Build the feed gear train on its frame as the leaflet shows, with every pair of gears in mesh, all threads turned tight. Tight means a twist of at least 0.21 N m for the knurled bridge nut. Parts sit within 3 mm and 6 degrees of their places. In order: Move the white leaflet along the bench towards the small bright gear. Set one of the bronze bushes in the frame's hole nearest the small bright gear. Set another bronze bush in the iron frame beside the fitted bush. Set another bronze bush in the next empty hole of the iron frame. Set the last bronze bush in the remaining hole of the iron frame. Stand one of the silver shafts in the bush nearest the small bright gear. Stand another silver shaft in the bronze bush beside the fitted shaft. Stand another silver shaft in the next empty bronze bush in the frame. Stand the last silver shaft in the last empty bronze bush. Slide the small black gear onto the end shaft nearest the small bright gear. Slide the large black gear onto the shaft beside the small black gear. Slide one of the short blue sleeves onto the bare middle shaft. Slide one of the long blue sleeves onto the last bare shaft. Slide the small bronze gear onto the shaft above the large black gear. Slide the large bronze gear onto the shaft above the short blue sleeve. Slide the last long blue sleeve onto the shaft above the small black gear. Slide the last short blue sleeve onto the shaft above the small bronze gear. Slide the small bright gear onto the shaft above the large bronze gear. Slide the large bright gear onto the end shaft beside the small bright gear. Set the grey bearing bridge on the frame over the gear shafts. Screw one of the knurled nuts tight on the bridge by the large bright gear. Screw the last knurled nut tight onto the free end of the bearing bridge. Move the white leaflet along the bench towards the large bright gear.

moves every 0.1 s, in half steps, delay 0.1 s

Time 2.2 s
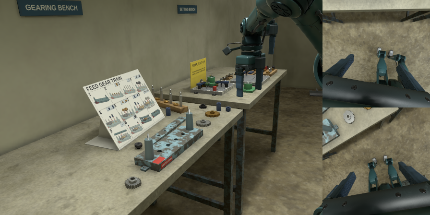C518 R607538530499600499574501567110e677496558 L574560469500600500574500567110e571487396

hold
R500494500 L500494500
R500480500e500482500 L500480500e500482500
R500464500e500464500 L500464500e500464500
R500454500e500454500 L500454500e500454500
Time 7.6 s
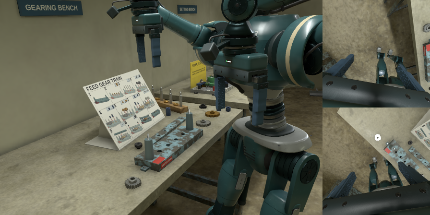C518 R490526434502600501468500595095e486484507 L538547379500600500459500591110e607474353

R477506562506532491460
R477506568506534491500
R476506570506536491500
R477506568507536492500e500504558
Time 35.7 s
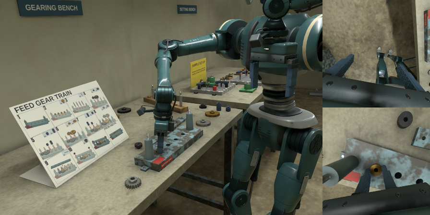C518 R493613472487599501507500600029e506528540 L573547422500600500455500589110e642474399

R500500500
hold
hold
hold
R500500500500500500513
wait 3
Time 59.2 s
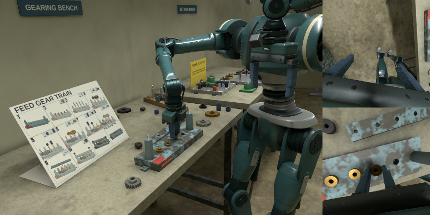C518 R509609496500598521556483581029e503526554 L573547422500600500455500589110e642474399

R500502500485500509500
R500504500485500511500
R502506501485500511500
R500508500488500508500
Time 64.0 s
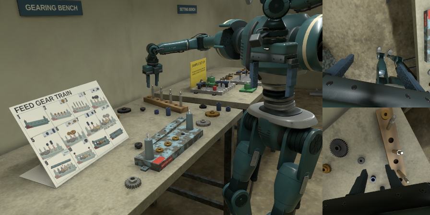C518 R480585634492599512583500556046e559528637 L573547422500600500455500589110e642474399

R476486609501510503500e474492494
R476488609502510501500e466490488
R476492607502508501500
R476510596502508501500
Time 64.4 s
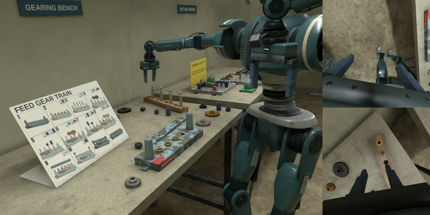C518 R475583658492599513587500550046e552526634 L573547422500600500455500589110e642474399

R483550569
R489576543
R494584521504502501500
R497574507
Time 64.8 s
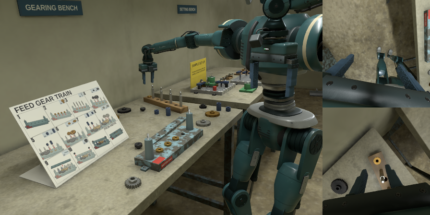C518 R472594671492599514588500547046e541523629 L573547422500600500455500589110e642474399

R499556502
R500534500
R500514500
R500504500
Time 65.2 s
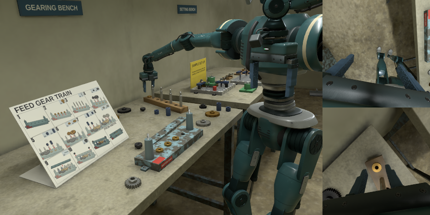C518 R471605671492599515588500547046e537525627 L573547422500600500455500589110e642474399

hold
hold
R500518500
R498534499
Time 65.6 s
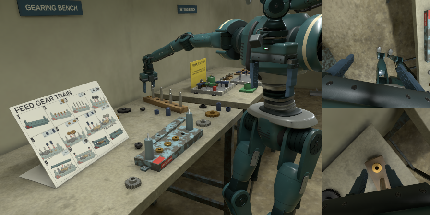C518 R471605671492599515588500547046e536525626 L573547422500600500455500589110e642474399

R498538499e483524484
R498530499
R502518501
hold
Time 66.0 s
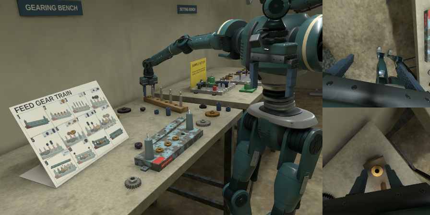C518 R471613671492599515588500547046e533529623 L573547422500600500455500589110e642474399

hold
R500500500500500500460
R499500502500500500460
R499500502500500500460
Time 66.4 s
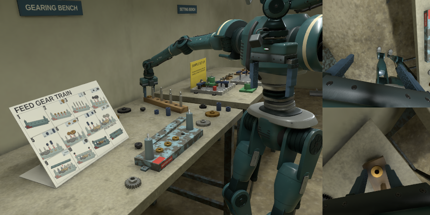C518 R471613671492599515588500547032e533529623 L573547422500600500455500589110e642474399

R500500500500500500464
hold
hold
R500496500
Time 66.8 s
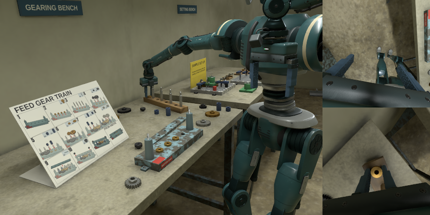C518 R471613671492599515588500547029e533529623 L573547422500600500455500589110e642474399

R500480500
R501462498
R501440498
R500422500
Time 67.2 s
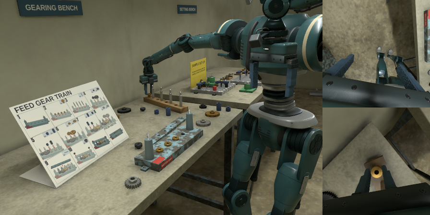C518 R471605671492599515588500547029e537525627 L573547422500600500455500589110e642474399

R498406499
R500396494
R509404471
R520420445501498498500
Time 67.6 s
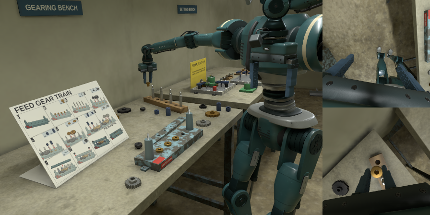C518 R472584669492599514588501547029e546523632 L573547422500600500455500589110e642474400

R527452418501496496500
R532482399501496496500
R533498390501496496500e544512513
R535500387501496496500
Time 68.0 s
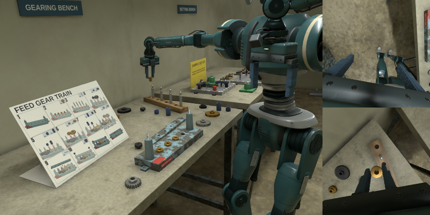C518 R478578649493598516587498549029e558525637 L573547422500600500455500589110e642474400

R535500387500496496500
R537502388500494494500
R537502388500494494500
R535500387500496496500e494502498
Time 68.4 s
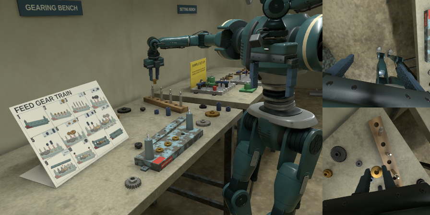C518 R486577626495598518585495552029e562525638 L573547422500600500455500589110e642474399

R535500387500496496500e484502496
R535500387500494496500e476496495
R537502388500494494500e467492491
R537502388502496494500e454494486
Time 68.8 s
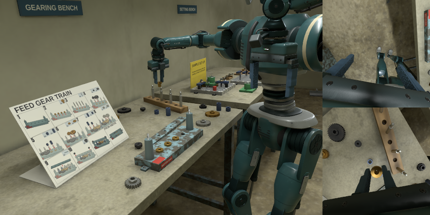C518 R493577602496598519584493554029e557524636 L573547422500600500455500589110e642474399

R536500389502496494500
R536500389
R534498389500496496500
R535498391500494496500
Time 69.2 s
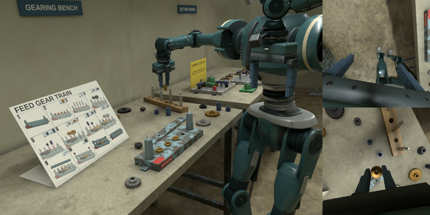C518 R501577579498598520582490556029e544522631 L573547422500600500455500589110e642474400

R533498390501494496500
R533498390501496496500e413480433
R533498390501496496500
R532498392501496496500
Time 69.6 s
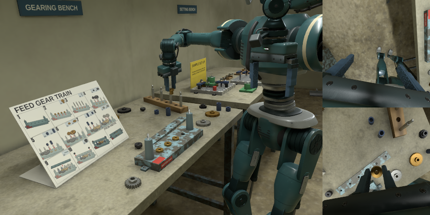C518 R508576555500598522579487559029e525518617 L573547422500600500455500589110e642474399

R534500393501496496500
R532498392500496496500
R533496390500496496500e439484389
R533496390501496498500
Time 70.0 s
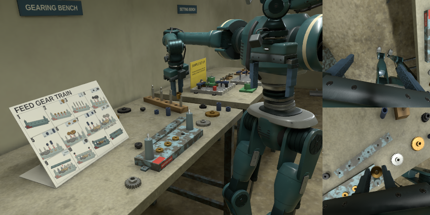C518 R516576532503597523577484561029e510516595 L573547422500600500455500589110e642474399

R531496392501496498500
R532498394501496496500
R528498403501496496500
R525498415
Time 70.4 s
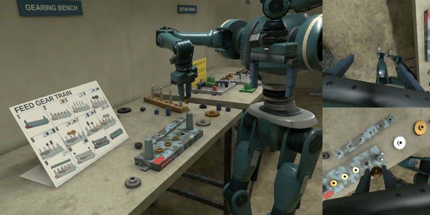C518 R523575509504597525575481563029e503515569 L573547422500600500455500589110e642474399

R518500438498498499500
R512500460498498499500
R506500481
hold
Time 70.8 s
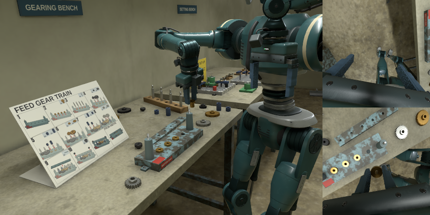C518 R527575500504597524574481564029e503516559 L573547422500600500455500589110e642474399

hold
hold
B502501495
B506505482
B513509464
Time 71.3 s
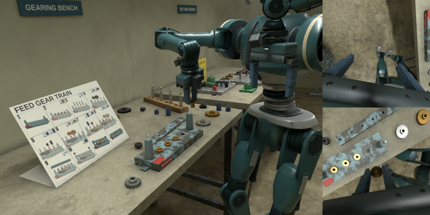C518 R526575500504597524575481564029e503516560 L572547422500600500456500590110e639474398

B518513449
R496500499 B522515440
B522516439
B519514447
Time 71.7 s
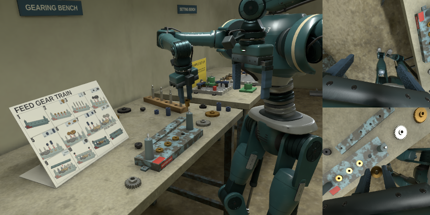C518 R519575507509597523585481549029e507516569 L550547421500600500472500596110e614474387

B514510461
B507505479
hold
hold
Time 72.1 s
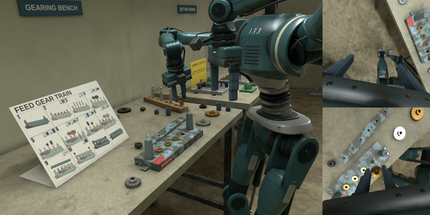C518 R516575510511597522588481543029e509516573 L540547423500600500480500598110e602474383

hold
hold
hold
hold
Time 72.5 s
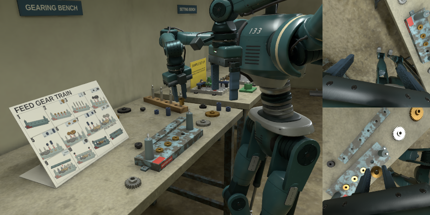C518 R516575510510597522588481543029e509516573 L541547423500600500480500598110e602474383

R500504500
R500524500
R501552498
R499580497
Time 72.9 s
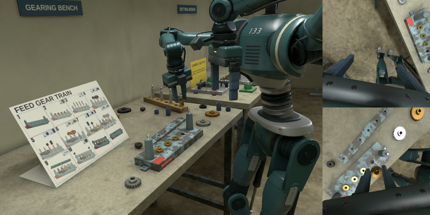C518 R516579510510597522588481543029e509518573 L541547423500600500480500598110e602474383

R499598497
R499598497
R501586498
R501562498
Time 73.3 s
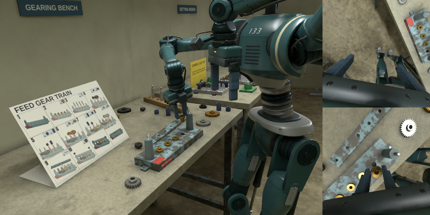C518 R516599509510597523588480543029e508529571 L541547423500600500480500598110e602474383

R501540498
R501518498
R500506500
hold
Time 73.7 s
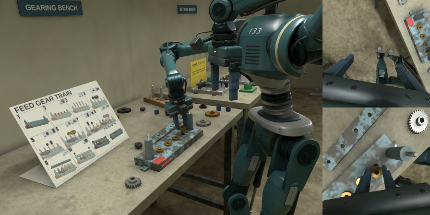C518 R516606509510597522588481543029e509532570 L541547423500600500480500598110e602474383

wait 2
R501504503
R502508505498502499500
R502510505
R501508503
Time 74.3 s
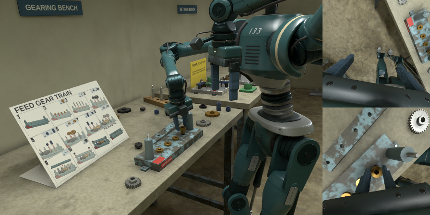C518 R516608510511597522589481542029e509533571 L541547423500600500480500598110e602474383

R500506500
R498504499
R496502499
R496502499
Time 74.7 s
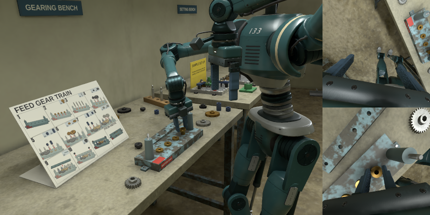C518 R516609510511597521589481542029e509534571 L541547423500600500480500598110e602474383

R498502499499500504500
R500502500496500509500
R502502501494500515500
R502504501491500516500
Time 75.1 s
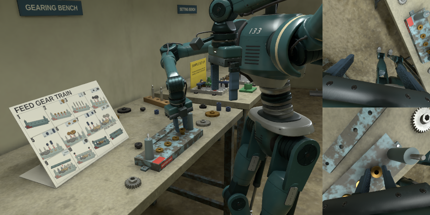C518 R516609510506598520589486543029e509533572 L541547423500600500480500598110e602474383

R502506501491500516500
R502508501494500515500
R502510501496500511500
R502510501e500498500
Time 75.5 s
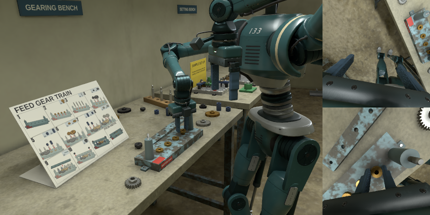C518 R517611510495599514590498543029e510534574 L541547423500600500480500598110e602474383

R500510500499500502500
R500512500
R500510500
hold
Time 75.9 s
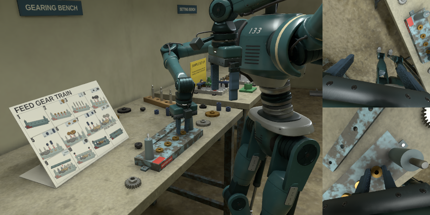C518 R517613510493599514590500543029e510534574 L541547423500600500480500598110e602473383

R500500500
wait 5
R500500500500500500513
hold
hold
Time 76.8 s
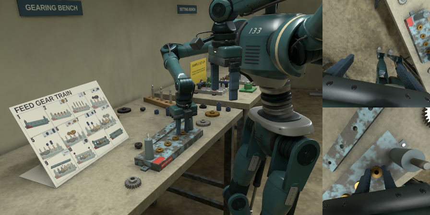C518 R517613510493599514590500543034e510534574 L541547423500600500480500598110e602474383

hold
R502492501
R502476501
R500452500
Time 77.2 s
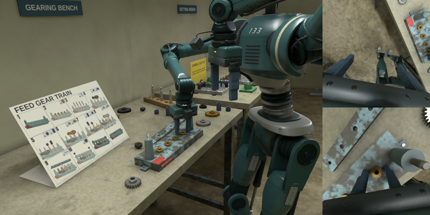C518 R517612510493599514590500543042e510533574 L541547423500600500480500598110e602474383

R498428499
R499410502
R499398502
R500404515
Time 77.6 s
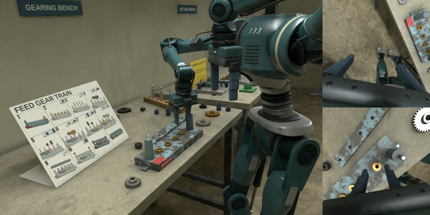C518 R517592510493599513590500543042e509523577 L541547423500600500480500598110e602474383

R503428546498498499500
R505454578497494497488
R506478597497494497500
R506496604497494497500
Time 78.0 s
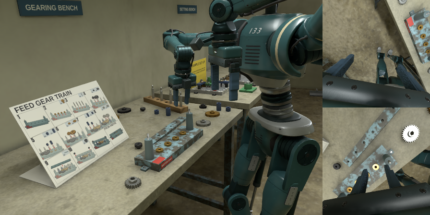C518 R517581522494599511589500546042e516518594 L541547423500600500480500598110e602474383

R506502604497494497500e578500607
R506502604497494497500e590498603
R506500604497494497500
R508502604497494497500
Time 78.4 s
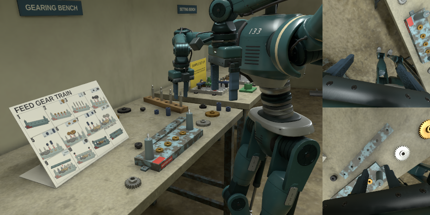C518 R518581547496600508586500550029e536518617 L541547423500600500480500598110e602473383

R508502604497494497500
R506500604496494499500
R505500605496494499500
R505500605497494497500
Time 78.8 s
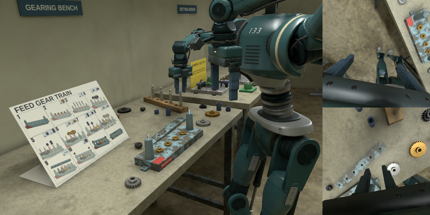C518 R519581567496600505584501554030e562521631 L541547423500600500480500598110e602474383

R505502605497494497500
R504502603497492497500
R504500603499492497500e584512506
R506502597499494497500e567516499
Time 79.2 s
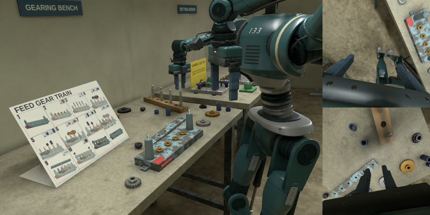C518 R520582590499600502582500558030e583523634 L541547423500600500480500598110e602474383

R504506586497494497500
R501512567
R501518541500498500500
R503518520
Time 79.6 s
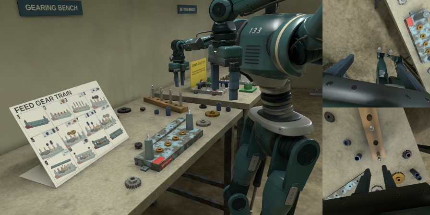C518 R520584608500600500580500560030e591525634 L541547423500600500480500598110e602473383

R501510507
hold
hold
R502514501500506500500
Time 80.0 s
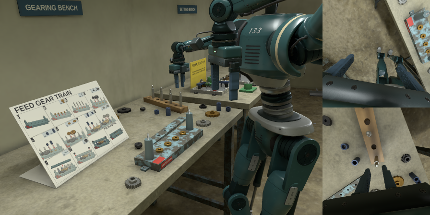C518 R520585609500600500580500561030e592525634 L541547423500600500480500598110e602473383

R504528501500512500500
R504538501
R502540501
R500540500
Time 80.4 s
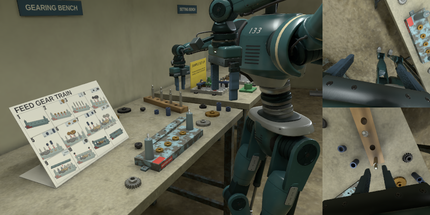C518 R521592609500600500583500556030e591524634 L541547423500600500480500598110e602473383

R500540500e489502500
R500542500e491504501
R500540500e489504500
R500536500
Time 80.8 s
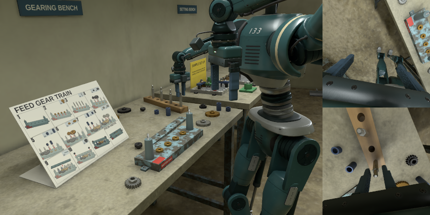C518 R521602609500600500583500556030e589524634 L541547423500600500480500598110e602473383

R500530500
R500518500
hold
hold
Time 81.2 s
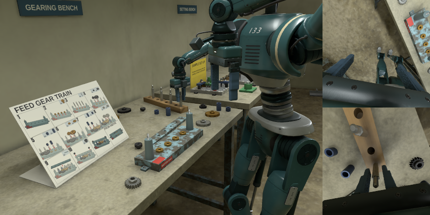C518 R521606609500600501583500556030e587524634 L541547423500600500480500598110e602473383

R500498500500500500470
hold
hold
hold
